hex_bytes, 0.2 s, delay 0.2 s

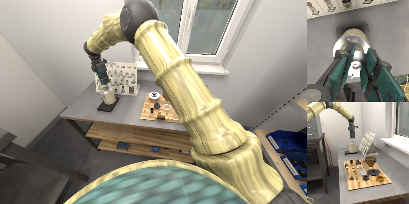R -376 438 681, 0 100 0, 82 0 -57, 21. Camera 666, 0 70 71, 100 0 0

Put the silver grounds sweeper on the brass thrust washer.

7FD7F680F800800800D9F
